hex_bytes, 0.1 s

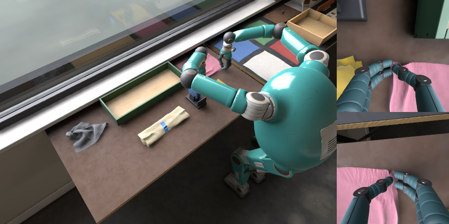R 363 1104 1225, 1 100 -1, 59 -1 -80, 2, tips 0 -8 143, 12 10 145, -12 10 145. L 180 1104 1086, 2 100 -1, -59 2 81, 0, tips 0 6 143, 12 -9 145, -12 -8 145. Base. Camera 1119, -2 80 60, 100 2 0

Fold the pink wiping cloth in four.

8007F9804800800800FFF8008008008008008008008008007FD8067FB800800800FFD8008008008008157FE800800800800800800
